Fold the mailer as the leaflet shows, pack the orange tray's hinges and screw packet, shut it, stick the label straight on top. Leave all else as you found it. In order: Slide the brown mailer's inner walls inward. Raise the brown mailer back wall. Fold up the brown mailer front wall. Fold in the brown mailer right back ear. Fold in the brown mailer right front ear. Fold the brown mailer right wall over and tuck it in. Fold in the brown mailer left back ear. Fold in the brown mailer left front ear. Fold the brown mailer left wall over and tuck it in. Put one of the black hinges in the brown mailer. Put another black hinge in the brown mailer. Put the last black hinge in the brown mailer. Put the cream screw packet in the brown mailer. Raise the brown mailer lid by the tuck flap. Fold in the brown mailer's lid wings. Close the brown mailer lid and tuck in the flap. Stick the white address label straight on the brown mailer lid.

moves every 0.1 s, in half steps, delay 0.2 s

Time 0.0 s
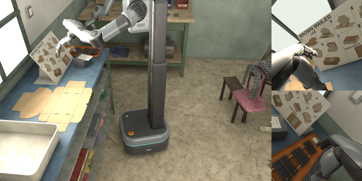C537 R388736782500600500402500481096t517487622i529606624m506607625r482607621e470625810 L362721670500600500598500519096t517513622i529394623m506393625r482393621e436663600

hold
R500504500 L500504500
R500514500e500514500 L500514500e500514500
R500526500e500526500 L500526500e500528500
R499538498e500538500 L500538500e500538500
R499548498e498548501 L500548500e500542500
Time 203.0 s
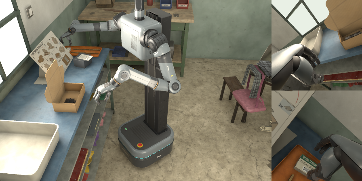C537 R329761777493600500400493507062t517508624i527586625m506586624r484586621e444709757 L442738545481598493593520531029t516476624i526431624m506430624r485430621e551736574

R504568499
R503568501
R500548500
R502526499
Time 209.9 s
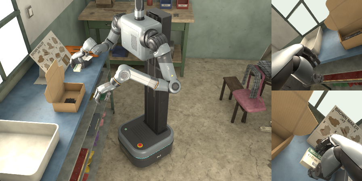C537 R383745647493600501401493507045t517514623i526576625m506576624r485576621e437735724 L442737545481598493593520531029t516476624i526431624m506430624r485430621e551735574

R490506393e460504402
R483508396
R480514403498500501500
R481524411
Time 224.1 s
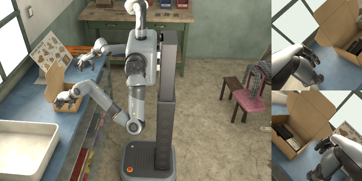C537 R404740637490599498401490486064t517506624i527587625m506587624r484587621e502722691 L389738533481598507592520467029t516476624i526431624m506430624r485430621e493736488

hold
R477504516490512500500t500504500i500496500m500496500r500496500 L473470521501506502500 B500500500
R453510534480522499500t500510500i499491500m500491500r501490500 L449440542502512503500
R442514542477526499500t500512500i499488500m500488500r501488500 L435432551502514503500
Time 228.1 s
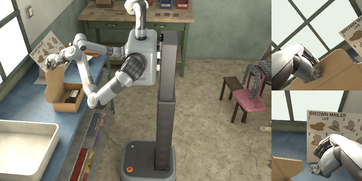C537 R359734650477587457413502550028t517524624i526569625m506569624r485570621e473730675 L356712598455589504589545492004t517466624i524446625m506446624r487445621e438724526

Lt502478493i499510496m500503498r500502499
Lt503472489i499513495m500505497r500503499
Li499514494m500506496r500504498
Li499515494m500507497
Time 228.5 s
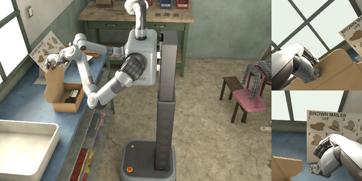C537 R359734650477587457413502550028t517524624i526569625m506569624r485570621e473730675 L356712598456590504589545492000t516462623i524447625m506446624r487445621e438724526

Lr500505498
Li499514494r500504498
hold
hold
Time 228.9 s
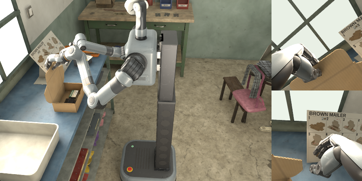C537 R359734650477587457413502550028t517524624i526569625m506569624r485570621e473730675 L356712598456590504589544492000t516462623i524448625m506447624r487446620e438724526

L499500498
hold
hold
L499498498
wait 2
L509500499501500516500
L518502498501500530500e521518467
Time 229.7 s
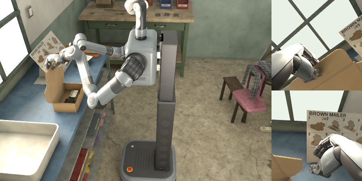C537 R359734650477587457413502550028t517524624i526569625m506569624r485570621e473730675 L355712598456590504589544492000t516462623i524448625m506447624r487446620e438724526

L522504497502500535500e525518462
L521506498503500537500
L521510498505500535500
L523514499502500535500
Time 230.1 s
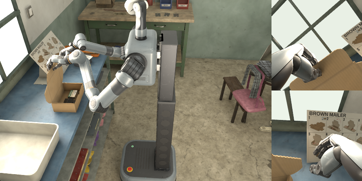C537 R359734650477587457413502550028t517524624i526569625m506569624r485570621e473730675 L358713598438579505578562493000t516463623i524447625m506447624r487446620e444728518

L523518499502500535500
L522524500504500534500
L521530498504500534500e516506474
L518536498502500535500e510502476
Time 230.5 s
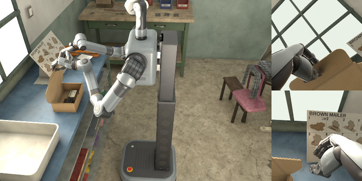C537 R359734650477587457413502550028t517524624i526569625m506569624r485570621e473730675 L362714597422562507562578495000t516462623i524447625m506447624r487446620e449731514

L512544499501500533500e508500483
L509548499502500532500t505477490i499515493m500507496r500503499e503498491
L507552500504500531500e497498499
L503550501503500529500
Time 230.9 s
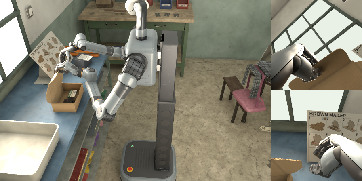C537 R360733649477587457413502550028t517524624i526569625m506569624r485570621e473730675 L367718597408539508539592496000t516460623i524447625m506446624r487445620e452732509

L498532501502500518500
L496516501501500504500
hold
hold
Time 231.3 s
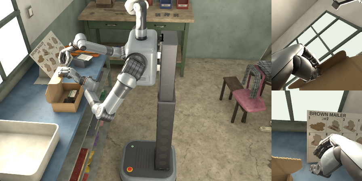C537 R359734649477587457413502550028t517524624i526569625m506569624r485570621e473730675 L369725597402518509518598499000t516461623i524447624m506447624r487446620e451731509

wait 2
R497502502
hold
R496502501
hold
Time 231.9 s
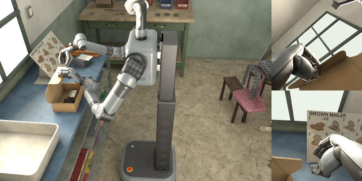C537 R359734649477587457413502550028t517524624i526569625m506569624r485570621e473730675 L369725597402518509518598498000t516461623i524447624m506447624r487447620e451731509

hold
hold
L498500501500500500500
hold
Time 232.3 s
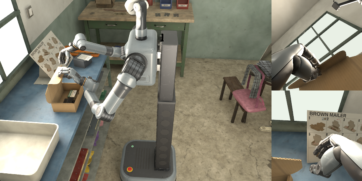C537 R359734649477587457413502550028t517524624i526569625m506569624r485570621e473730675 L369725597402518509518598498000t516461623i524447624m506447624r487447620e451731509

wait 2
Lt504479491i499513494m500506497
L497506502t502490497i500506498m500503499r500501500
L496510501499498496500t500501500i500499500m500499500r500499500
Li500499500
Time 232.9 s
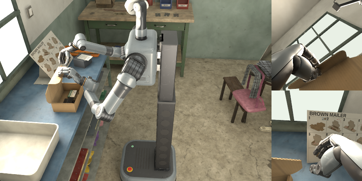C537 R359734649477587457413502550028t517524624i526569625m506569624r485570621e473730675 L369725597402517509517598498000t516461623i524447624m506447623r487447620e451731509

Lt500501500i500499500m500498500r500498500
Lt500502500i500499500m500498500r500498500
L496504501t500504500i500497500m500497500r500496500
Lt500509500i501489499m500491500r499489500
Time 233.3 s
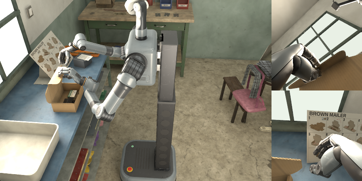C537 R359734650477587457413502550028t517524624i526569625m506569624r485570621e473730675 L369725597402519509518598498002t516463623i524445625m506444624r487445620e451731509

Li501488499m500489500r499489500
Li501489498m500490499r499491500
Lt501503500m500494500r499494500
Li500498500
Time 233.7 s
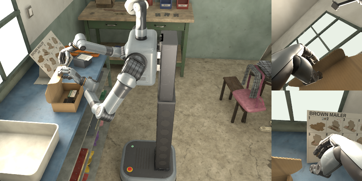C537 R359734650477587457413502550028t517524624i526569625m506569624r485570621e473730675 L369726597402519509519598498019t516470623i525434624m506435624r486435620e451731509

Lr500499500
Li500502501m500502500r500501500
Li500504500m500503500r500502501
Li500505500m500504500r500503501
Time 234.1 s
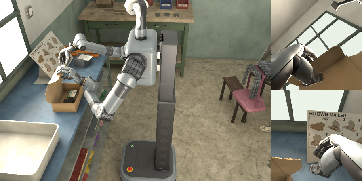C537 R359734650477587457413502550028t517524624i526569625m506569624r485570621e473730675 L368726597402519509519598498028t517473623i526428624m506428624r485428620e451731509

R500500500 Li500505500m500504500r500504500
Li500505500m500504500r500504500
Li500505500m500504499
Lr500503500
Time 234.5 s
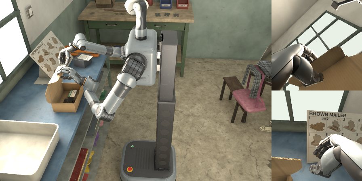C537 R359734650477587457413502550028t517524624i526569625m506569624r485570621e473730675 L369726597402519508519598498025t517473623i526431625m506431625r485431621e451731509

Lm500503499
L500504500i500503499r500502499
L502504499501500502500i500503499m500503500
L503506498
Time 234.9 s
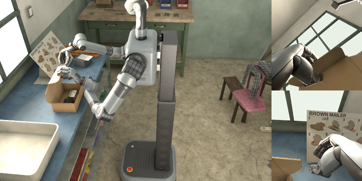C537 R359734650477587457413502550028t517524624i526569625m506569624r485570621e473730675 L369726597402519508519598498023t517473623i525433625m506433624r486433621e451731509

L503506498499500503500m500502500
L503506498
L503506498499500503500i500502500m500501500
L503516498501500504500r500499500
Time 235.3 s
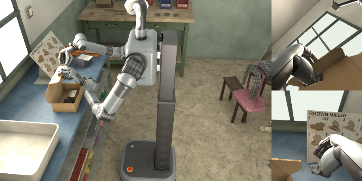C537 R359734650477587457413502550028t517524624i526569625m506569624r485570621e473730675 L369726597402517509517598499022t517473623i525434624m506434625r486434621e451731509

L502528499502500506500
L497538499502500506500
L490542500
L493508500499498491500m500502499
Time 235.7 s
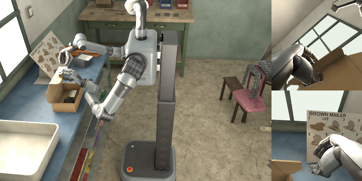C537 R359734650477587457413502550028t517524624i526569625m506569624r485570621e473730675 L370729597401514509513599499023t517473623i525434625m506433625r486433621e451732510

L502456499498498482500r500501500
L508434497498500475500
L509442496497500471500
L508464497498500479500m500499500
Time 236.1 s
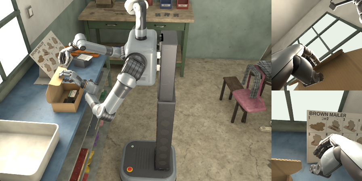C537 R359734650477587457413502550028t517524624i526569625m506569624r485570621e473730675 L370729597402518508518598499022t517473623i525434625m506434625r486433621e452732510

L503484501m500499500
Li500499500
L498500501500500500500i500498500
hold
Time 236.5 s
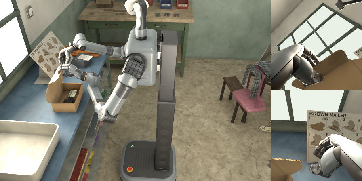C537 R359734650477587457413502550028t517524624i526569625m506569624r485570621e473730675 L371721597406533508533594497022t517473623i525436625m506434624r486434621e454733508

L502500499t500501500i500498500m500499500r500498500
L517488486501500497500t500503500i500497500m500497500r500497500
L539472469503500493500
L535474455506498484500e529502464
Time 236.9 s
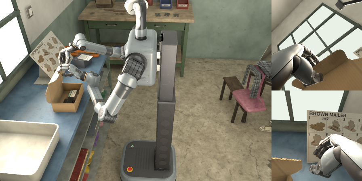C537 R359734650477587457413502550028t517524624i526569625m506569624r485570621e473730675 L371721597406533508533594497023t517473623i525433625m506433624r486433621e454733508

L510488447508496473500
L494498448509496467500
L488502450508496466500
L488504447508496466500
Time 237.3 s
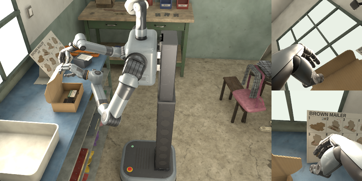C537 R359734650477587457413502550028t517524624i526569625m506569624r485570621e473730675 L377717586412547509548588502028t517476623i526431625m506431624r485431621e462734500

L490502446510494464500e512498482
L490502446511494466500e504494485
L490502446509496467500
L488504447508496466500
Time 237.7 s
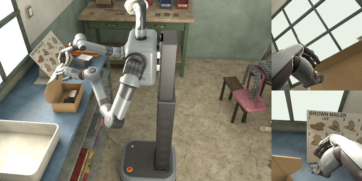C537 R359734650477587457413502550028t517524624i526569625m506569624r485570621e473730675 L375719577426566511567574509028t517476623i526431625m506431624r485431621e465734497

L490504449510496464500
L490504449510496464500
L488504447508496466500
L484506448509496467500e484488491
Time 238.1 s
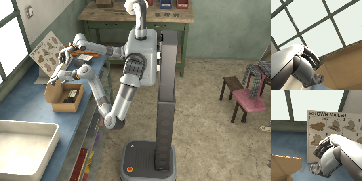C537 R359734650477587457413502550028t517524624i526569625m506569624r485570621e473730675 L373720564448584515585549516028t517476623i526431625m506431624r485431621e465732493

L476508451512494468500e481488493
L464514454520494472500
L451522456526492478500
L444524456528492481500
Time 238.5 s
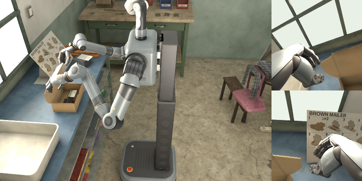C537 R359734650477587457413502550028t517524624i526569625m506569624r485570621e473730675 L370722554468592521594528522028t517476623i526431625m506431624r485431621e463731492

L440526458529492483500
L442534472524492486500
L444542489519492489500
L461534500513494494500
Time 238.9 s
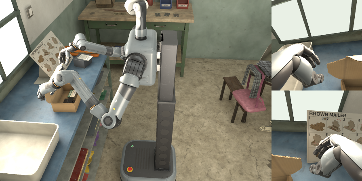C537 R359734650477587457413502550028t517524624i526569625m506569624r485570621e473730675 L359727545481590539595507530028t517476623i526431625m506431624r485431621e460730494

L484514501
hold
hold
hold
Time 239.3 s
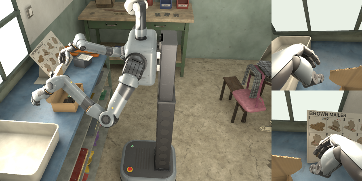C537 R359734650477587457413502550028t517524624i526569625m506569624r485570621e473730675 L350733544485587547594498534028t517476623i526431625m506431624r485431621e457731497

hold
hold
L501500502
L501500502
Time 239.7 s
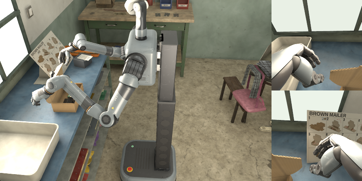C537 R359734650477587457413502550028t517524624i526569625m506569624r485570621e473730675 L351733544484587547594498534028t517476623i526431625m506431624r485431621e457731497

hold
hold
R490506471501496504500 L506506527501496504500
R481510443501494509500 L512510553500494507500
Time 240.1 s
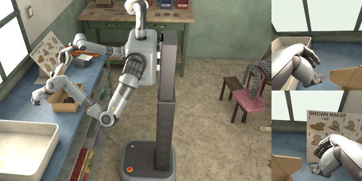C537 R359734650477587457413502550028t517524624i526569625m506569624r485570621e473730675 L351733544484587547594498534028t517476623i526431625m506431624r485431621e457731497

R484508441500496507500 L508508555500496507500
R491504451 L503502544
R497500456 L503500539
R499498462 L503500537
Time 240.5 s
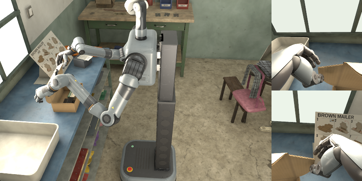C537 R356735638474586456412498547029t517524624i526569625m506569624r485570621e470731670 L352735555479586546593502537028t517476623i526431625m506431624r485431621e458733503

R500500476 L503500522
hold
hold
hold
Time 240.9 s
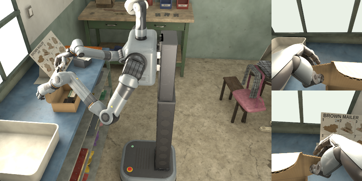C537 R355735632474586456412498547029t517524624i526569625m506569624r485570621e469732668 L353735560479586546593502537028t517476623i526431625m506431624r485431621e457734505

hold
hold
R502500499
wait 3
Rt500505500i500495500m500496500r500495500 Lt500495500i500505500m500505500r500504500
hold
Rt500505500i500495500m500496500r500495500 Lt500495500i500505500m500505500r500504500
Rt500504500i500495500m500496500r500495500 Lt500496500i500505500m500505500r500504500
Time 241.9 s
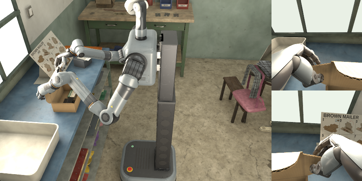C537 R356735632474586456412498547024t517526624i525567625m506567624r486568621e469732667 L353735560479586547593502537024t517474623i525433625m506433624r486433621e457734505

Rt500504500i500495500m500496500r500495500 Lt500496500i500505500m500505500r500504500
Rt500504500i500495500m500496500r500495500 Li499505500m500505500r500500501
Rt500504500i499495500m500496500r500495500 Lt500496500i499506500m500505500r500499500
Rt500499500i499495500m500496501r500500499 Lt500496500i499506500m500505500
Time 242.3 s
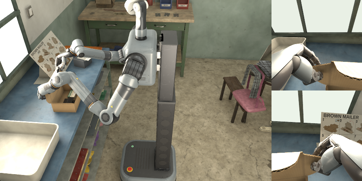C537 R356735632474586456412498547014t517531624i525561625m506562624r486562621e469732667 L353735560479586546593502537013t517468623i525439625m506439624r486437621e457734505

Ri499494500m500496501r500501500 Lt500496500i499506500m500505500
Ri499494500m500495500 Lt500496500i500505500m500499500
Rm500494500 Lt500497499i500502499m500502499r500501500
Rt500504499i500497499m500498499r500499500 Lt501490496i500505497m500504498
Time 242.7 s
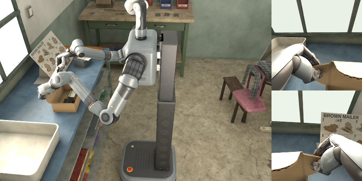C537 R356735632474586456412498547009t517531624i524554625m506557625r486562621e469732667 L353735560479586546593502537004t517465624i524446625m506443625r486435621e457734505

Rt501512497i500494497m500498498r500498499 Lt501486495i500507496m500506497r500502499
Rt502518495i499492496m500497497r500497499 Lt501490497i500504498
Rt502515495m500495497r500497499 Lt502489496i500505498r500502499
R501498502t502515495i499493497r500497499 L500498500t502487496i500506498m500505498r500501500
